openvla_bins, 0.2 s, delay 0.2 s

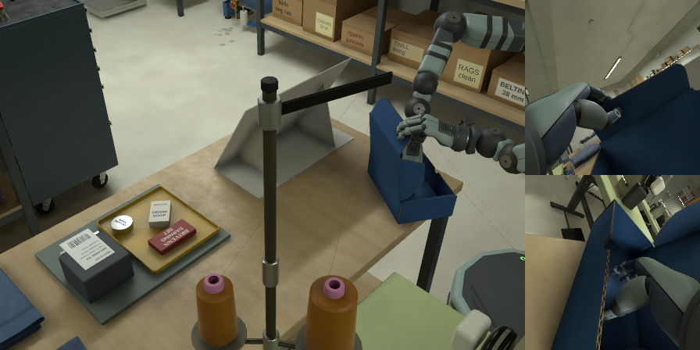R 418 20 1555, 1 80 60, -23 59 -78, 76, tips 12 -4 105, 17 80 106, 3 88 105, -10 83 102. L 339 -102 1341, -79 22 57, 58 57 58, 0, tips 16 -42 100, 17 -51 105, 4 -49 105, -11 -47 103. Base. Camera 1808, -1 -79 -61

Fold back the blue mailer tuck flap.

128 128 128 128 128 128 195 128 128 128 128 128 128 128 128 128 128 128 128 126 134 135 127 122 135 0 128 128 128 128 128 128 128 128 128 128 128 128 128 128 128
